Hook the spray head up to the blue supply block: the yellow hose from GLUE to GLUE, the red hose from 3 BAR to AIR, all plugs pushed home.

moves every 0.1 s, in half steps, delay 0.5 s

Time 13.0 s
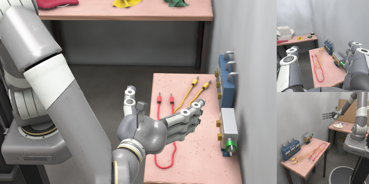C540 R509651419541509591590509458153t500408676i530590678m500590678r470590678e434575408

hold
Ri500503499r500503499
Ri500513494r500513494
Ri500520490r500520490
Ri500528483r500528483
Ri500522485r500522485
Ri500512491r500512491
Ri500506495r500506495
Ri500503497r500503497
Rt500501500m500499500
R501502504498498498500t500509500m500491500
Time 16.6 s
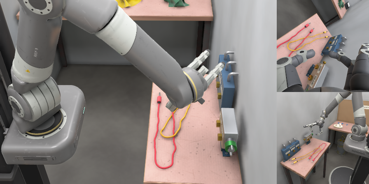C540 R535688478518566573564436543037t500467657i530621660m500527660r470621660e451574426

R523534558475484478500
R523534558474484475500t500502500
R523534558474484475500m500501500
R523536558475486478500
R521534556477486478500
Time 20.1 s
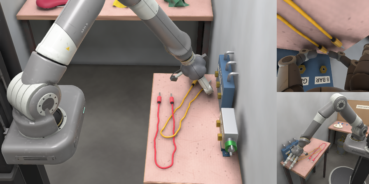C540 R561738539546587518476493597033t500471658i530625657m500527660r470625657e472602499

R500502498t500501498i500499501m500495497r500499501
R500504500t500507495i500494505m500486492r500494505
R500506500t500512492i500493506m500478486r500493506
Rt500513493i500492506m500480489r500492506
Rt500514494i500492506m500481491r500492506
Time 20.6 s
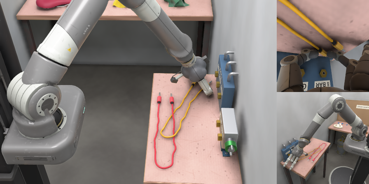C540 R561739539546587518476493597022t500476658i530625657m500521660r470625657e472602499

Rt500514494i500492506r500492506
Rt500515493i500492506m500479489r500492505
Rt500516493m500478488r500492505
Rt500516492i500492506m500477487r500492505
R501502496r500492505
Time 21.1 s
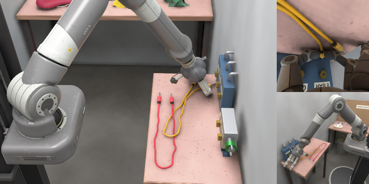C540 R561739539546587518476492597011t500480656i530619662m500514657r470616664e473603499

R497496495r500492505
R486486488
R474476473498502502500i500492506m500477485r500496502
R467472454498506502500i500492505
R468474436498508500500t500514491i500492505m500479487
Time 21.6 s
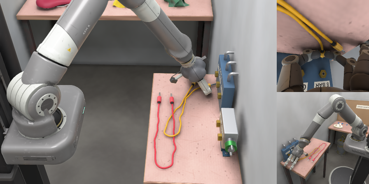C540 R560739539546587518476492597009t500481657i530617663m500514659r470604672e472602499

R473478417498510500500t500511493i500492505m500484491r500497501
R475482403498512502500t500507495i500492505m500489494r500496502
R478484397498512502500t500507496m500491495r500497501
R478486397498512502500i500498501
R478486399496514501500
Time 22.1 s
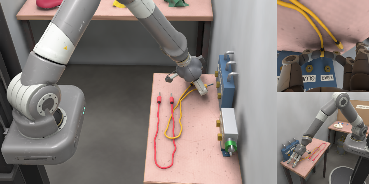C540 R554733530546587516480493598008t500482658i530607670m500513659r470597676e466594495

R478486399496514501500
R480486399498512500500m500489494r500501499
R478486397498512500500t500506496m500490495
R478486397496514501500
R478486401496514501500
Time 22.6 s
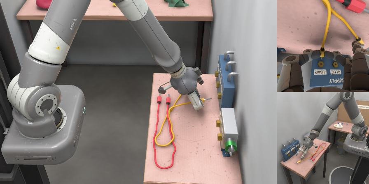C540 R547728501547588509492495600009t500482658i530600675m500513659r470593677e462585483

R479486401498514502500
R481488402498512502500t500508496m500488494
R489490417498510502500
R496492439498508500500
R500494464
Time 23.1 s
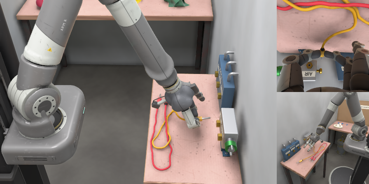C540 R541724473548588501504497600009t500482657i530600675m500513660r470594676e459578471

R503496482498502500500
R503500492498502502500
R502500498t500509495m500487493
R500500498i500499500m500488494
hold
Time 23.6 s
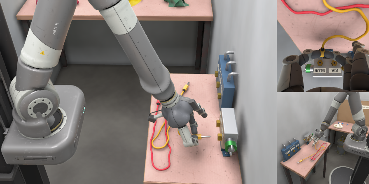C540 R538722453547588496513498599008t500482658i530600675m500513660r470594676e457575460

Ri500499500
Rt500508496i500498501
hold
Ri500497501
R502498500
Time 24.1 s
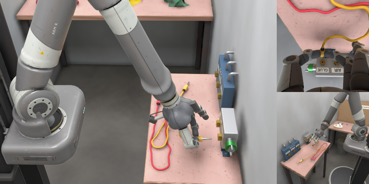C540 R539722452547588495514499599008t500482658i530599675m500513660r470594676e457575460

R506494501501496506500
R512488500502494512500
R519486497502494514500t500509495i500499500m500486493
R521486497502492514500t500508495m500488493
R518490499
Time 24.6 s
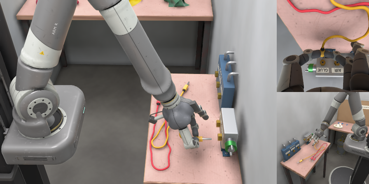C540 R539722452547588495514499599008t500482658i530596676m500513660r470594676e457575460

R516496499501498504500t500509495m500486492
R512500500t500508495m500488493
R508500499
hold
R500500500
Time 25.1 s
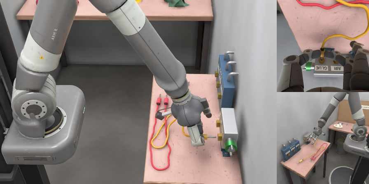C540 R543718452537593498508499600008t500482658i530594676m500513660r470594676e459575451

Rt500510494m500485491
Rt500511493m500482489
Rt500514491m500479486
R502500500t500515490m500477484
R504500499t500517489m500474482
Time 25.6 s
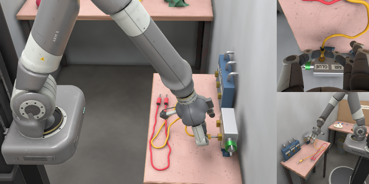C540 R545719452536593499508498600008t500482658i530594676m500513660r470594676e461575450

R506500499
R504500501500500498500t500513492m500480487
R502502500499500494500t500505497m500493496
R500504500500498490500t500499500m500501500
R500504500500496486500t500498500m500502500
R498506500499494482500t500496500m500504500
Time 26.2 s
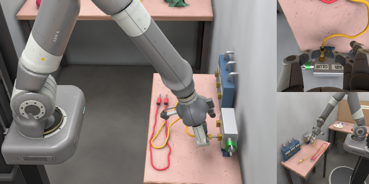C540 R546719452536593499508498600008t500482658i530594676m500513660r470594676e461576450

R496512499500492478500t500495500m500505500
R496514499499492471500t500506500i500530481m500499500r500531481
R496514499499494471500t500507500m500499500
R496512499500494476500m500499500
R498508500500496486500t500503498i500507494m500494497r500507494
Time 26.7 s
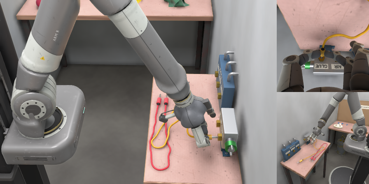C540 R546720452546589499505498600011t500481658i530594676m500515660r470594676e460575452

Rt500508494i500496503m500483490r500496503
R504500501t500514490i500492506m500474483r500493506
R508496499t500515490i500492506m500473483r500492506
R516494499i500492506r500492506
R525494498t500515491i500492505r500492506
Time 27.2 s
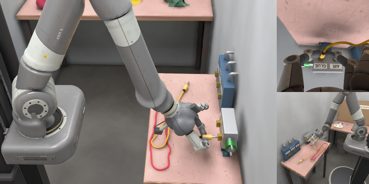C540 R546722451564577503499498600012t500483659i530623658m500518661r470624658e464578455

R533496499i500492505m500475485r500492505
R535496500i500492505r500492505
R541496499i500493504r500492505
R539496498i500493504r500492505
R530496501i500493504r500492505
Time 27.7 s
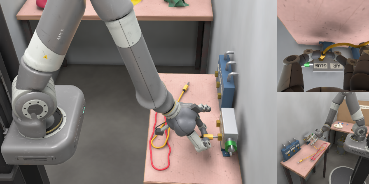C540 R548722451564577502499498600009t500483657i530612666m500516659r470613666e465578455

hold
Ri500494503r500497501
hold
R526496500
R512496502i500498501r500498501
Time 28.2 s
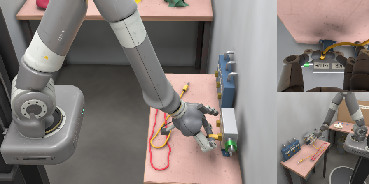C540 R552722451564577502500498600009t500483656i530601673m500515658r470601674e467579455

R497496504
R495496503
R498498502
R498498502
hold
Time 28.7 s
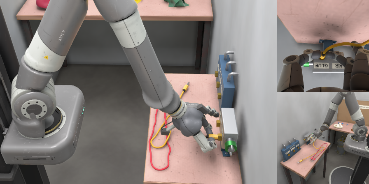C540 R552722451564577502500498600009t500483657i530595676m500515658r470597675e466579455

Rt500516490m500475485
R502498500t500512493i500508496m500481490r500507496
R506498501t500502498i500520489m500494497r500520488
Rt500496500i500523486m500504501r500521487
R504498501t500495500i500520487m500505501r500516489
R502498500i500513490m500506501r500513490
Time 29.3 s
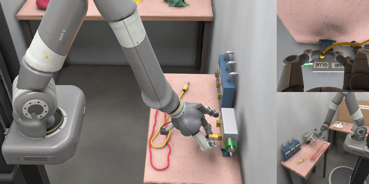C540 R551721451564577502499498600009t500483658i530594676m500515659r470595676e466578455

R498498500t500497501m500503501
R494492501t500499500m500501500r500506495
R491486503i500504496
R484474512500496500500m500499500
R476466522500492500500
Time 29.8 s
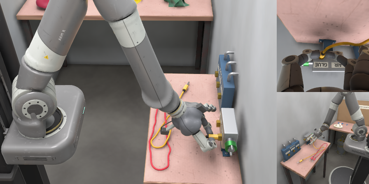C540 R552721451564577502499498600017t500479658i530620661m500519660r470617663e466578455

R465458539500490502500
R459456554500486502500t500496500m500505500
R453462567502482502500t500491501m500510500
R452470573501480504500
R455478576501480504500t500494500m500506500
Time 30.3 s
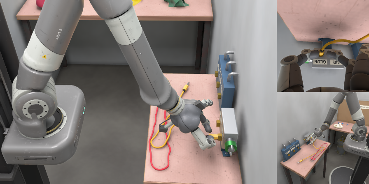C540 R549717453564576504497498600021t500477658i530621660m500520660r470624657e458575454

R456488582501478504500
R458498582502476502500
R460508583502476502500t500499500
R464522583503478505500
R468532582503478505500
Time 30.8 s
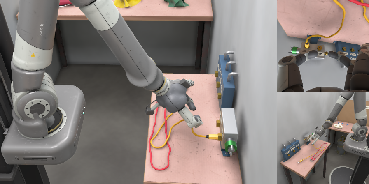C540 R537706470561578514481497598036t500470658i530622660m500529660r470624657e441569452

R473542579501478504500
R476550575501478504500
R480556572502478502500
R484558564502482502500e567532537
R488552549502486502500e560532532
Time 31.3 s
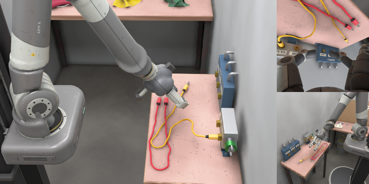C540 R526708494554579527461495592039t500468658i530622660m500530660r470624657e442569456

R493544533502490500500
R495530517502494500500
R499514508
R500504502
R500502500
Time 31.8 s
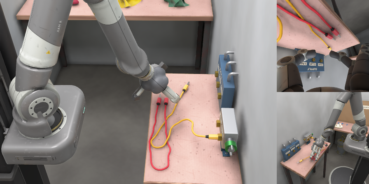C540 R520723514546581537444493583039t500468658i530622660m500530660r470624657e458577467

R500502500500498500500
hold
hold
hold
R502510500497498504500
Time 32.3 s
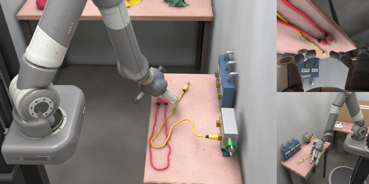C540 R519729517544580540441493581039t500468658i530622660m500530660r470624657e462580471

R502524500494496509500
R502534500492494513500
R502536502490494513500
R500528500492496509500
R500516500t500505500i500503497m500496500
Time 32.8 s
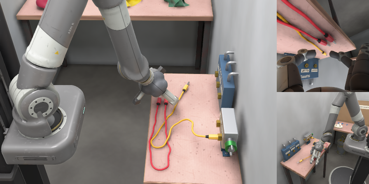C540 R519730517543581540441493580039t500468658i530622660m500530660r470624657e464580471

R498508500t500506500m500495500
Rm500495500
Rt500504500m500495500
R500504502t500498500m500495500
Rt500498500m500495500
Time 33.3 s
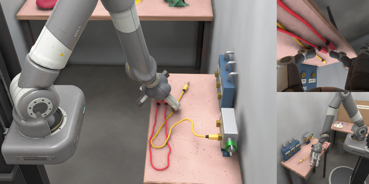C540 R519738518534587536438492578039t500468658i530622660m500530660r470624657e470585472

Rm500495500
R500504500t500499500m500495500
R500506498m500495500
Rt500502500m500499499
R500508500t500508498i500502498m500490495r500497503
